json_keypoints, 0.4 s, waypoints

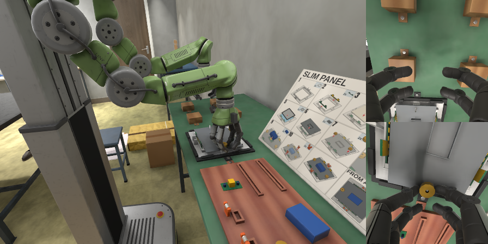R 473 -99 33, 3 -9 -100, 92 39 -1, 23, tips 18 -18 147, 18 20 147, -18 17 146, -18 -16 146. L 460 266 99, 0 0 -100, 99 13 0, 45, tips 19 30 130, 18 -30 130, -18 -30 130, -18 30 130. Base. Camera 303 -667 411, 3 91 -42, 99 -7 -8
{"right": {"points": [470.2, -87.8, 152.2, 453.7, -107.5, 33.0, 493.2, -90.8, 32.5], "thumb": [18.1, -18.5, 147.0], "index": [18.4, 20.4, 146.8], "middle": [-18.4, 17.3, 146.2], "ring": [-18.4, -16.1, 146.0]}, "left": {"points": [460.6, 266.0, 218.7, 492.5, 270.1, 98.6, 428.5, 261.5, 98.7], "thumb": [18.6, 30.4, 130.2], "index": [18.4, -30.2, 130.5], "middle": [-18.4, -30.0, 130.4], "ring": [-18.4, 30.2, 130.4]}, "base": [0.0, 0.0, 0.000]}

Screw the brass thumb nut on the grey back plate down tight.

{"right": {"points": [467.6, -88.5, 152.7, 450.7, -97.8, 33.5, 477.6, -101.9, 33.1], "thumb": [19.0, -13.4, 145.8], "index": [17.4, 13.7, 144.8], "middle": [-18.4, 13.7, 145.2], "ring": [-18.4, -11.5, 145.0]}, "left": {"points": [460.7, 265.9, 218.6, 492.6, 270.0, 98.6, 428.5, 261.5, 98.7], "thumb": [18.6, 31.1, 130.2], "index": [18.4, -29.6, 130.3], "middle": [-18.4, -30.1, 130.3], "ring": [-18.4, 29.8, 130.3]}, "base": [-0.2, -0.1, 0.000]}
